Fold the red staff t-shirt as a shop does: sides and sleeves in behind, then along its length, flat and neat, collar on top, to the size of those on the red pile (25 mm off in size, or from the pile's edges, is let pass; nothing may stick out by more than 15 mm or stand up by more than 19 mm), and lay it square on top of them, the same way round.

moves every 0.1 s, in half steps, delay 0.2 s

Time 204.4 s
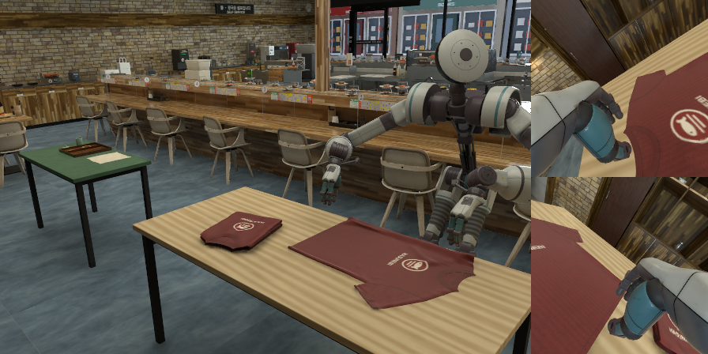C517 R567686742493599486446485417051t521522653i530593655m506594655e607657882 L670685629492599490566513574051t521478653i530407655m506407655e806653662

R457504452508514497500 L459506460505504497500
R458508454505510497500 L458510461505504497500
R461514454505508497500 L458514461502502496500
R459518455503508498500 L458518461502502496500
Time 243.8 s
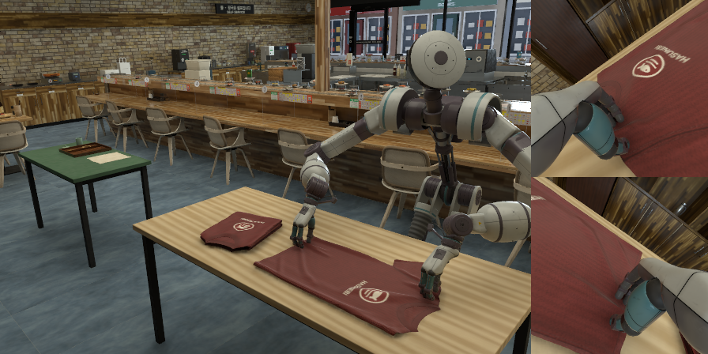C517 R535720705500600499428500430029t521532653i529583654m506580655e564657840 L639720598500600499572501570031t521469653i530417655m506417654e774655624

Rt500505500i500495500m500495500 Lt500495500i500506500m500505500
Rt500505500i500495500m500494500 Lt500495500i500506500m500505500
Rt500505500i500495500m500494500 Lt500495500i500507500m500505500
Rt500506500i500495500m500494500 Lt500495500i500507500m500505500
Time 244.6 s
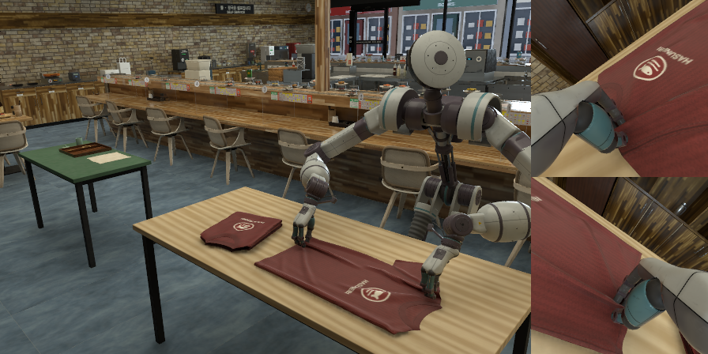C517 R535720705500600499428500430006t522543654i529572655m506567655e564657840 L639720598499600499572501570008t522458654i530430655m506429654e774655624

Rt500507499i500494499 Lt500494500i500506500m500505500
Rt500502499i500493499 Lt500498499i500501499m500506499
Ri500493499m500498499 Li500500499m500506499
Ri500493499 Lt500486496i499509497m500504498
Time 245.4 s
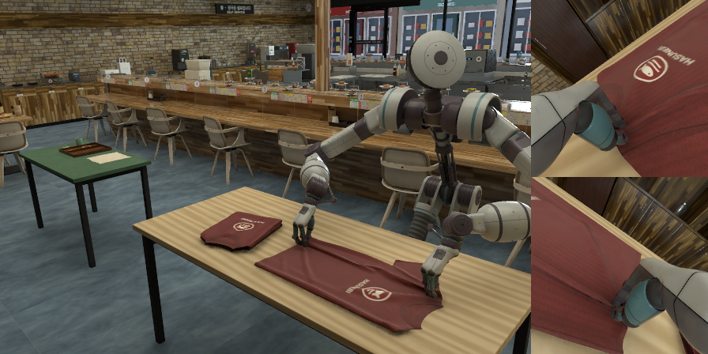C517 R535720705500600500428500430000t522546654i530565655m505562654e564657840 L639720598500600500572500570000t522456654i530436655m506435655e774655624

Ri500474487 Lt505458481
Rt505538482
hold
hold
R497500499 L499500498
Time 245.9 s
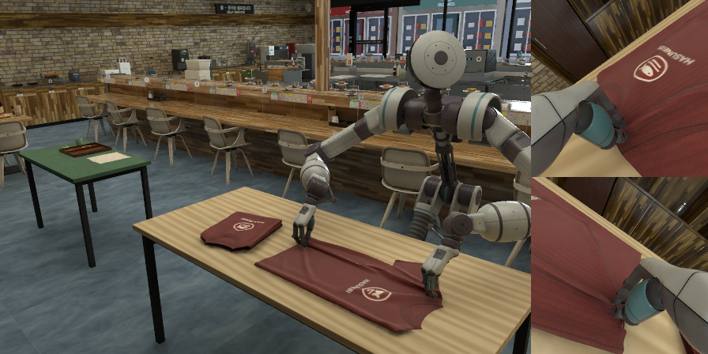C517 R535720706500600499428500430000t522549653i529567655m504559653e564657840 L639720598500600500572500570000t522456654i530436655m506435655e774655624

R496492498e494492499 L498494497
R493484497e492488498 L496486493
R493476497i499473487e491488497 L495478492
R490472495 L493472490
R486468490 L491466487
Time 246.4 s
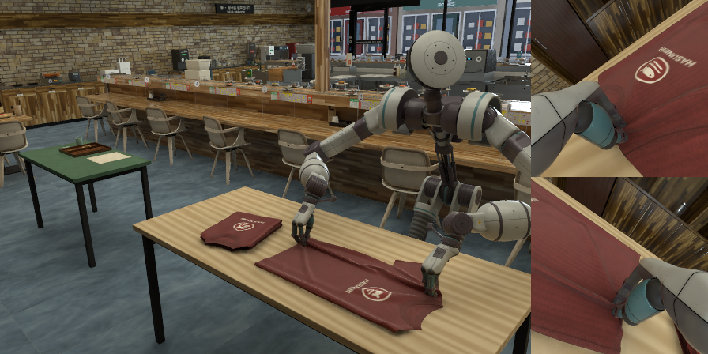C517 R534717705500600500428500430000t522549653i530567655m504559653e562656839 L638717597500600500572500570000t522456654i530436655m506435655e773654623

R481464486 L484462482
R477460479 L478462476
R474460474 L474462474
R473462473 L471462474
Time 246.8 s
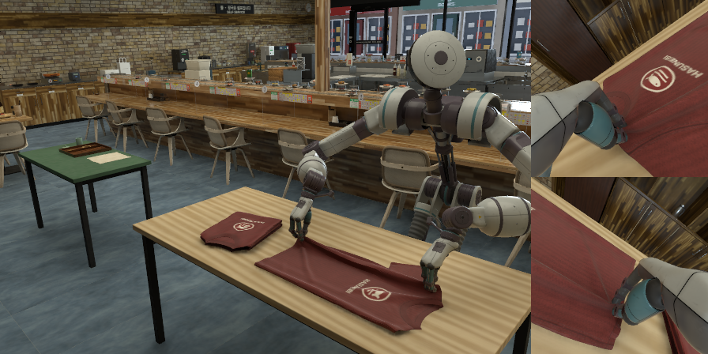C517 R530709702500600500428500430000t523549653i531567655m504558653e560654836 L635709594500600500572500570000t522456654i530436655m506435655e770653621

R473462473 L471462474
R471462471 L471460474
R474462471 L473460473
R473462473 L474462474
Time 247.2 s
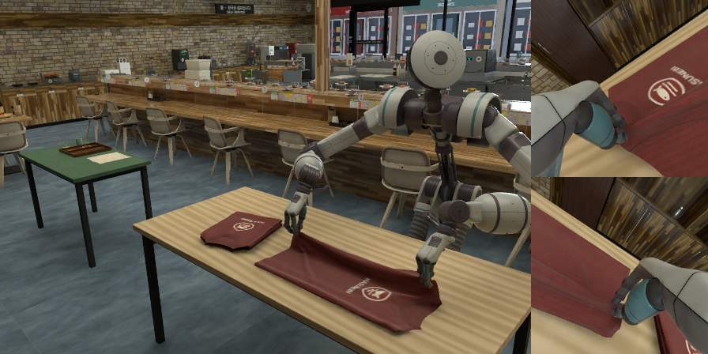C517 R523700695501600500428500430000t523549653i531567655m504558653e557654830 L628700587500600500572500570000t522456654i530436655m506435655e763652618

R474462474 L473462473502500499500e467488483
R473462473502500499500 L473464473
R471462474 L471462474
R471464474502500499500 L474464474
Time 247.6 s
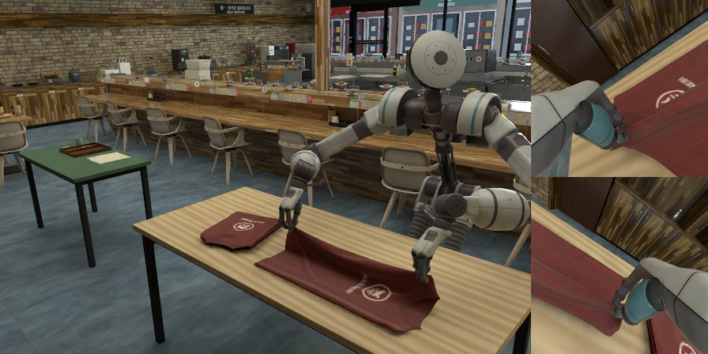C517 R518693690501600500428501430000t523549653i531567655m504558653e554653822 L623693582501600501572499570000t522456654i530436655m506435655e756650615

R473464473 L473462473502500499500
R473462473e482486464 L473462473
R473462473502500499500 L473464473501500497500
R471464474 L471464474
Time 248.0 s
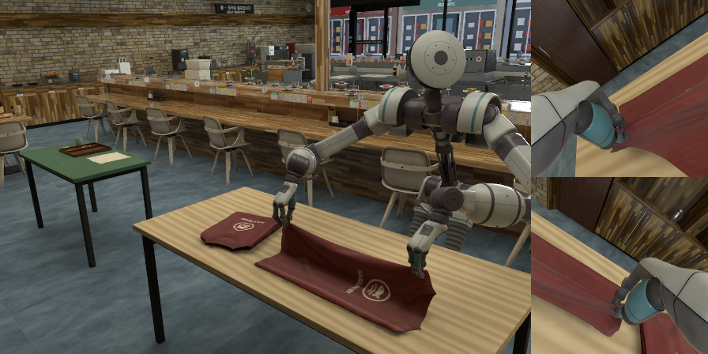C517 R512685685502600501428502430000t523549653i531567655m504558653e550651814 L617685577501600502572498570000t522456654i530436655m506435655e748649612

R473464473 L470462472
R471464474502500499500 L471462471500500500500
R473462473 L473464473502500499500
R473462473 L473464473
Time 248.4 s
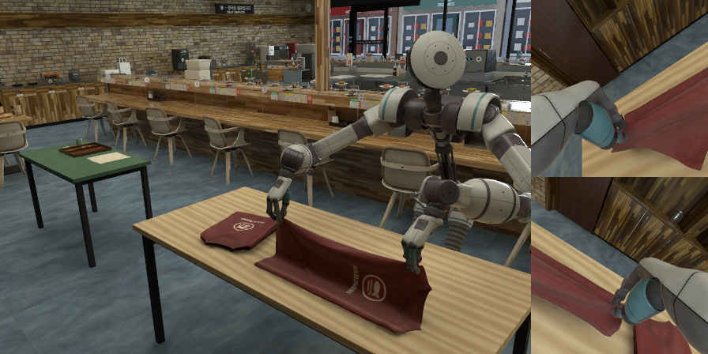C517 R506677679503600503428504430000t523549653i531567655m504558653e547649806 L611677571503600502572497570000t522456654i530436655m506435654e740647610

R471464474 L471464474e461478487
R471464474502500499500 L473464473
R471464474 L471462471501500497500
R473466473 L473466473
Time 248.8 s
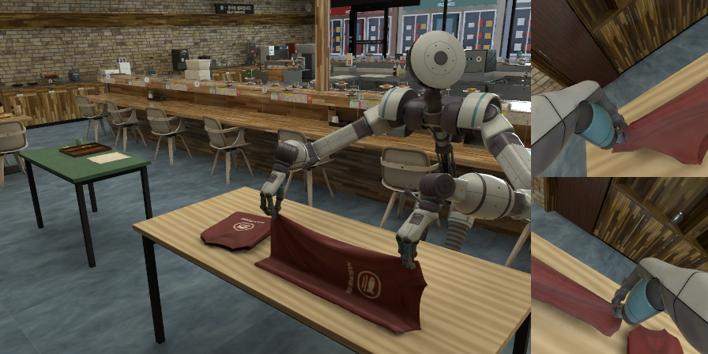C517 R500668672504600504429505430000t523549653i531567655m504558653e545645797 L604668564503600503572495570000t522456654i530436655m506435654e731643607

R474468474 L474468474
R479472478502500499500 L479472478500500500500
R482476483 L482476483
R486478485 L486480485500500500500
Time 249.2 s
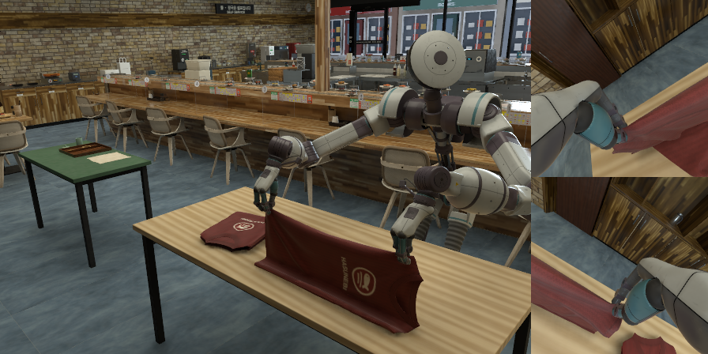C517 R494662667505600505429507430000t523549653i531567655m504558653e543642789 L599662559505600504572494570000t522456654i530436655m506435654e722640606

R490486488 L488486489
R490490492 L492490491
L497494495
hold
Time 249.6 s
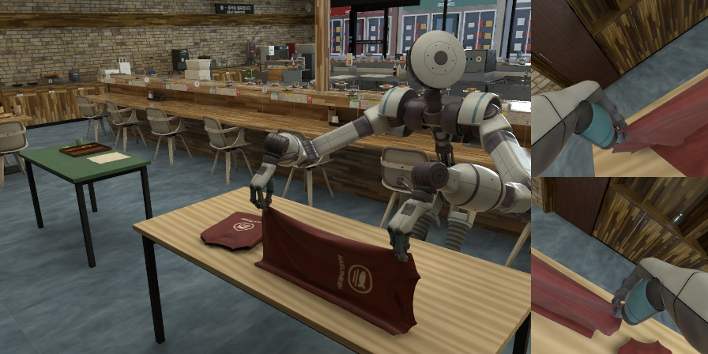C517 R492659665505600505429507430000t523549653i531567655m504558653e542640785 L597659557505600505572493569000t522456654i530436655m506435654e719638605

hold
hold
hold
hold
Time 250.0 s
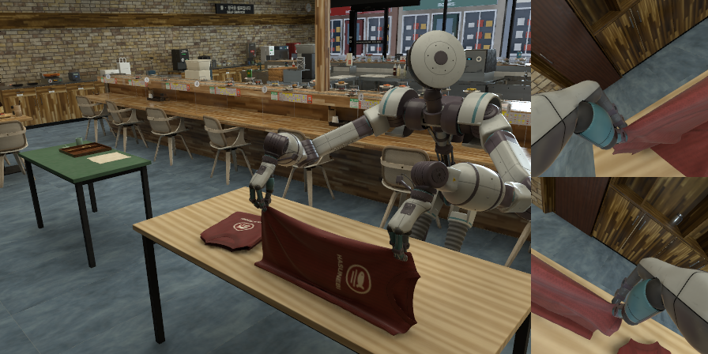C517 R492659665505600505429507430000t523549653i531567655m504558653e542640784 L597659557505600504572494570000t522456654i530436655m506435654e718638605

R500498500
L500500500
hold
hold
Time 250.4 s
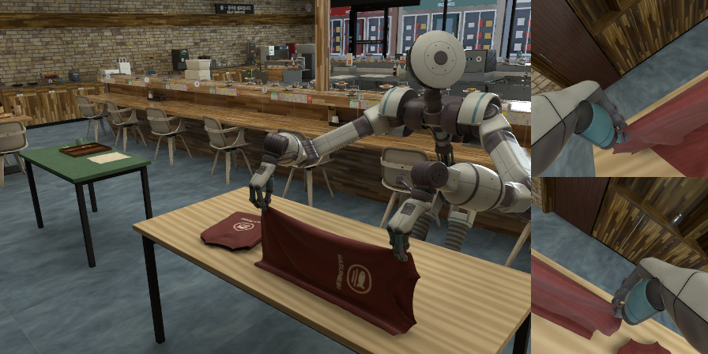C517 R492659665505600505428507430000t523549653i531567655m504558653e542640784 L597659557505600504572494570000t522456654i530436655m506435654e718638605

L500500500502500499500
hold
hold
hold
hold
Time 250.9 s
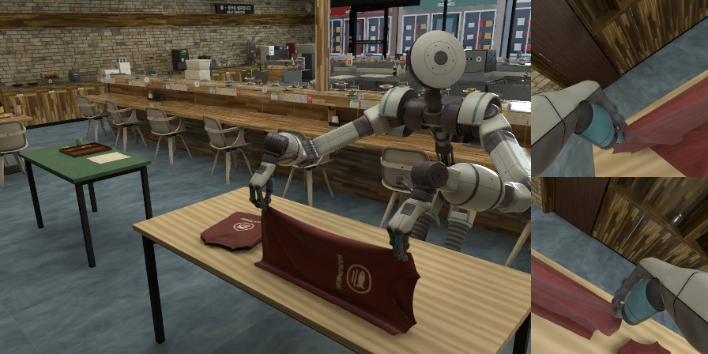C517 R492659665505600505429507430000t523549653i531567655m504558653e542640784 L597659557505600505572493570000t522456654i530436655m506435654e718638605

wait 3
R496496498 L496494498498500501500
R494490494498500501500 L494490494
R493486493 L493486493497500502500
R494488494498500501500 L494488494498500504500
R494488494498500504500 L494488494
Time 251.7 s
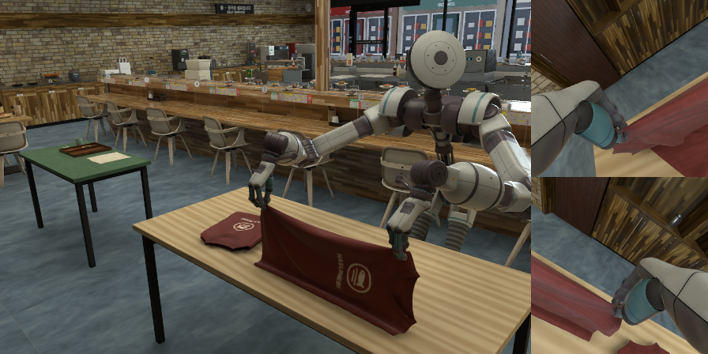C517 R491657664504600504428506430000t523549653i531567655m504558653e542639783 L596657556504600503572495570000t522456654i530436655m506435654e717637605

R494488494 L494488494498500501500
R495490496 L495492496498500501500
L499498498
hold
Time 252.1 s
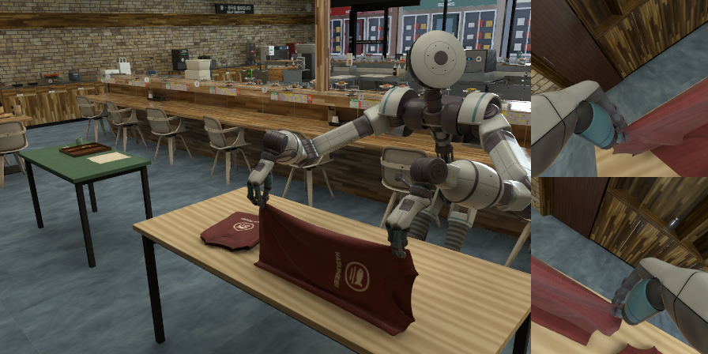C517 R490655663503600503428504430000t523549653i531567655m504558653e542638782 L595655555503600503572496570000t522456654i530436655m506435654e716636605

hold
hold
hold
hold
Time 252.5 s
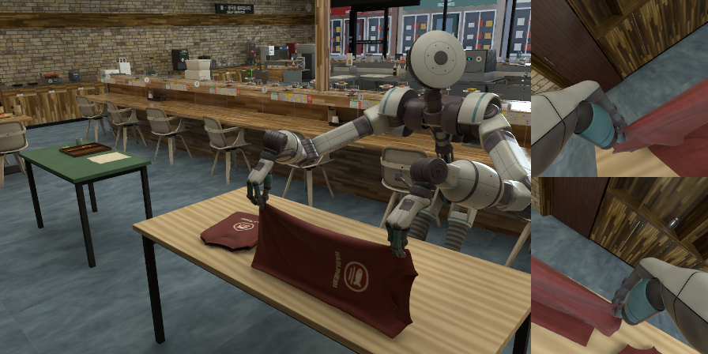C517 R490655663503600503428504430000t523549653i531567655m504558653e542638782 L595655555503600503572496570000t522456654i530436655m506435654e716636605

hold
hold
hold
hold
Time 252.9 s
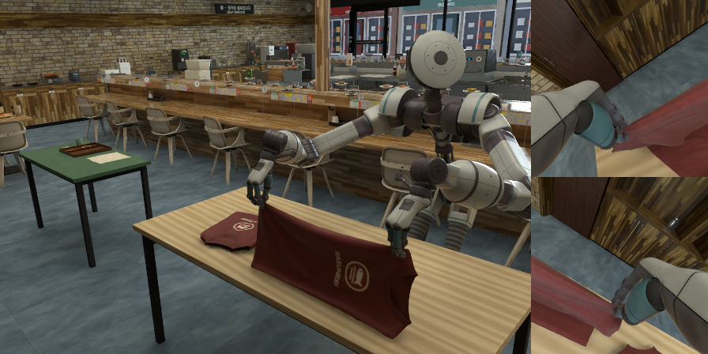C517 R490655663503600503428504430000t523549653i531567655m504558653e542638782 L595655555503600503572496570000t522456654i530436655m506435654e716636605

R500500500
hold
hold
hold
hold
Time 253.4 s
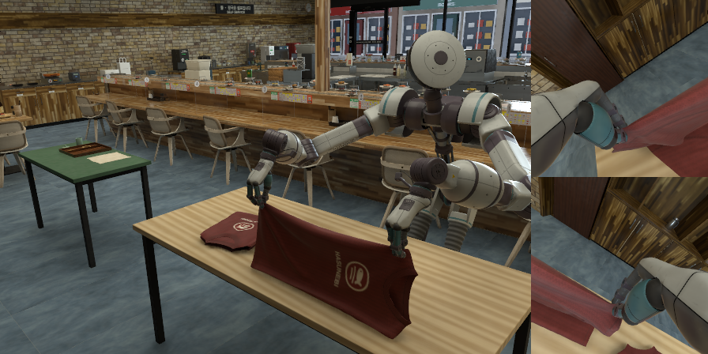C517 R490655663503600503428504430000t523549653i531567655m504558653e542638782 L595655555503600503572496570000t522456654i530436655m506435654e716636605

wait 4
R499504498 L499504498
R498510497 L498510497
R498518497 L498518497
R496522498 L498522497
R497528499498500501500e501506509 L499528498
R501530502 L501530502498500501500
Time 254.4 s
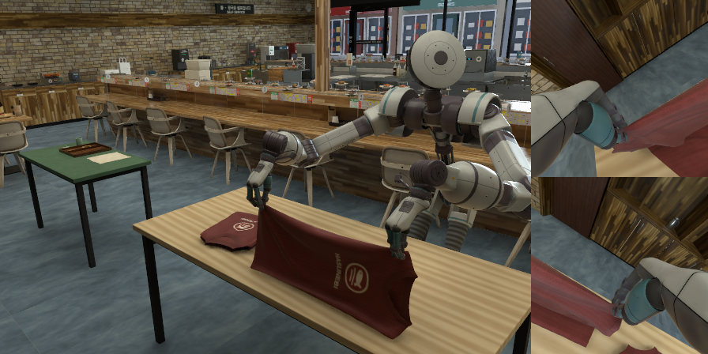C517 R489658662503600503428504430000t523549653i531567655m504558653e542639782 L594658554503600503572496570000t522456654i530436655m506435654e716638605

R509536511497500502500 L508534509497500502500
R517538515495500503500 L515536516496500505500
R522536524496500505500 L522536524496500505500e547520505
R525530524496500505500 L525530524496500505500
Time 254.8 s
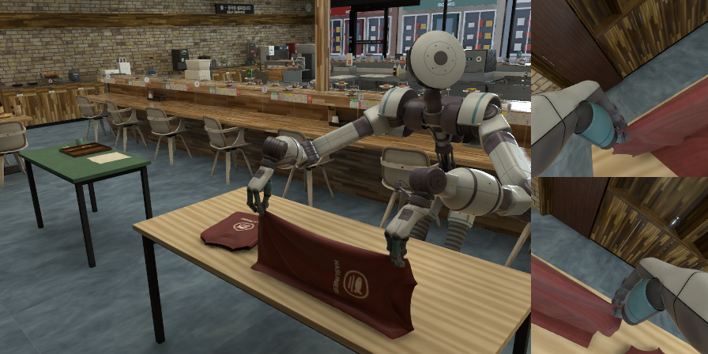C517 R490665663502600501428502430000t523549653i531567655m504558653e544643787 L595665555502600501572498570000t522456654i530436655m506435654e720642607

R527526527496500505500 L529526526496500505500
R529526529495500503500 L530526528496500505500
R529526529495500503500 L530526528496502505500
R529526529496500505500 L529526529496502505500
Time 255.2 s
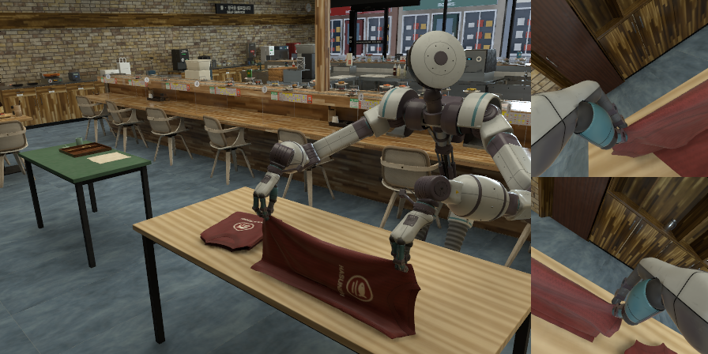C517 R495671668497600498428497430000t523549653i531567655m504558653e546648797 L600671560498600498571503570000t522456654i530436655m506435654e731646608

R529526526496500505500 L529526529496500505500
R529528526495500503500 L529526526
R527528527495500503500 L527528527498500504500
R527528527498500504500 L527528527496500505500
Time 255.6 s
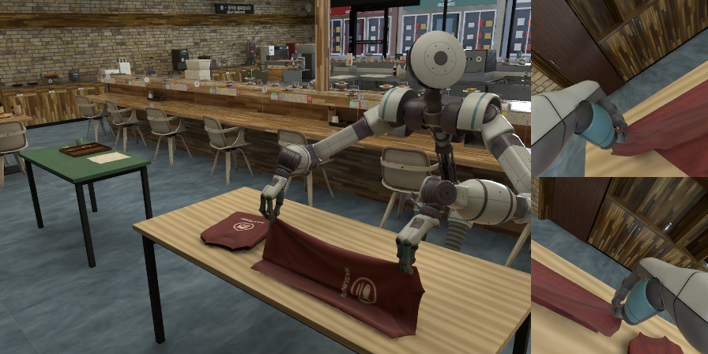C517 R502677675494600494429491431000t523550653i531567655m504558653e549651807 L607677567494600494571508569000t522456654i530436655m506435654e741649611

R527528527496500505500e512504545 L529530526496500505500
R527528527495500503500 L528530525494500506500
R526530529495500503500 L527530527494500506500
R526532526494500506500 L526530529496500505500
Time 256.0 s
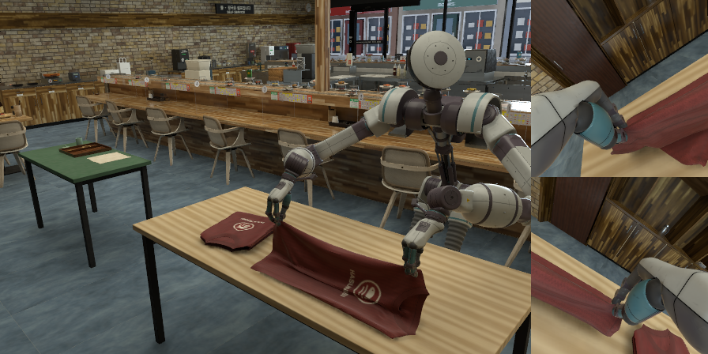C517 R508683681490599490429486431000t523550653i531567655m504558653e552653817 L613683572490599490571514569000t522456654i530436655m506435654e750652614

R526530526494500506500 L526530526495500503500e542502513
R528530525494500506500 L528530525494500506500
R526530526494500506500 L526530526494500506500
R526530526496500505500 L527532527496500505500
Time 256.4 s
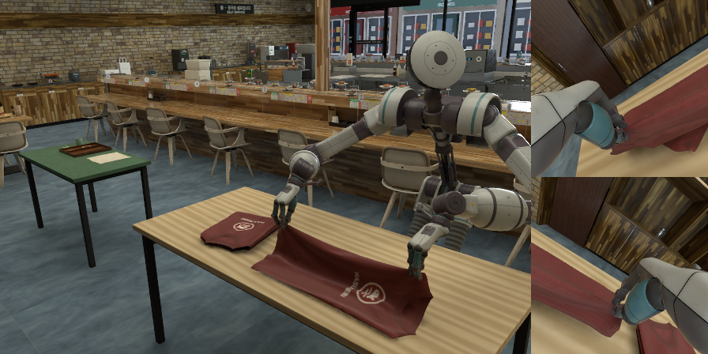C517 R513690686486598486430480432000t523550653i531567655m504558653e556655826 L618690578486598486570520568000t522456654i530437655m506435654e760653617

R526528526496500505500 L527528527496500505500
R527530527494500506500 L529528526494500506500
R529530529494500506500 L529528526494500506500
R527528527496500505500 L527530527496500505500
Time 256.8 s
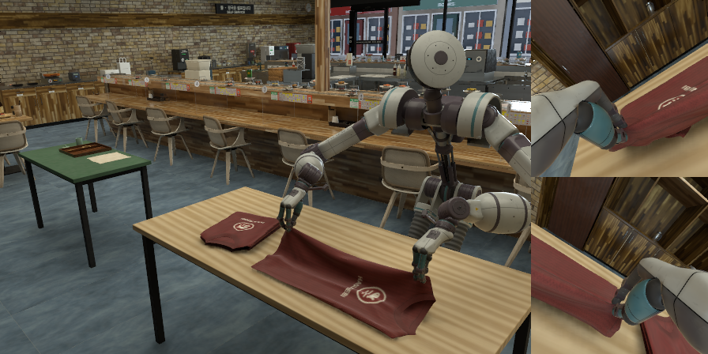C517 R518695691483597483430476432000t523550653i531567655m504558653e560657834 L623695583482597483569524568000t522456654i530437655m506435654e768654622

R528528525496500505500e518500536 L527530527495500503500
R526530526494500506500 L526530526494500506500
R526532526494500506500 L526532526494500506500
R526534526494500506500 L526532526493500507500e534506523
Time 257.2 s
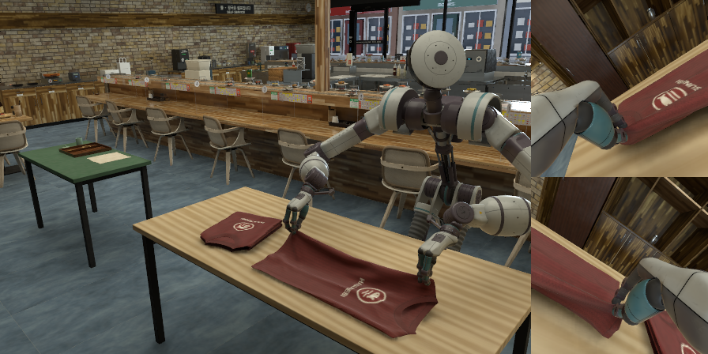C517 R525702697478595479432469434000t523550653i531567655m504558653e565657842 L630702589478595479568531567000t522456654i530437655m506435654e776656626

R526532526493500507500 L526532526493500507500
R526534526493500507500 L525534524493500507500
R525536524491500508500 L525536524493500507500
R524536522491500508500 L525536524491500508500
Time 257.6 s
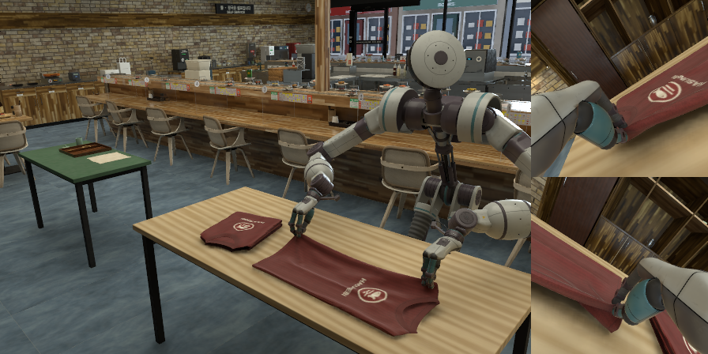C517 R529708701474593475433464435000t523550653i531567655m504558653e571660849 L634708593474593475567537565000t522456654i530437655m506435654e783658632

R521530522492500510500 L521530522491500508500
R520526520494500509500e531514523 L519526519493500507500
R518520517496500505500 L516520518496500505500
R516514513497500502500 L514516515497500502500
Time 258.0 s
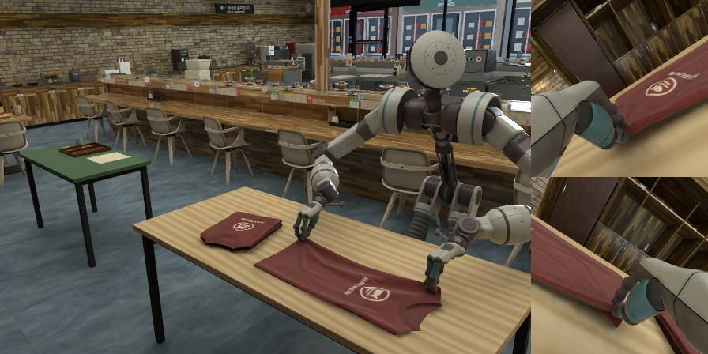C517 R535715707468589469436455438000t523550653i531567655m504558653e579664855 L640715598468589469564545562000t522456654i530437655m506435654e789662640

R512510511 L511510510
R508508509 L508508509
L505502504
hold
